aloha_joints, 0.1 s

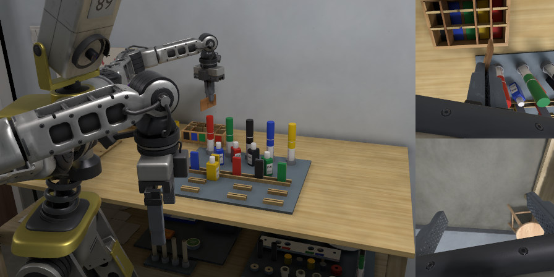R joints 9 110 12 120 118 -98 32, 301 -364 1127, 0 0 -100, 0 100 0, 110. L joints 84 92 -75 73 -92 99 36, 322 633 1017, 0 -1 -100, 83 -56 0, 3. Torso joints 425. Base. Camera 423 -987 1524, -7 92 -38, 100 6 -4
[1.473, 1.605, -1.315, 1.270, -1.609, 1.723, 0.633, 0.03, 0.162, 1.914, 0.218, 2.089, 2.062, -1.718, 0.565, 1.00, 0.425, 0.000, 0.000, 0.000]

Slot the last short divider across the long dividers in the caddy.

[1.413, 1.607, -1.355, 1.107, -1.586, 1.625, 0.592, 0.00, 0.160, 1.916, 0.219, 2.089, 2.062, -1.717, 0.565, 1.00, 0.425, 0.000, 0.000, 0.000]
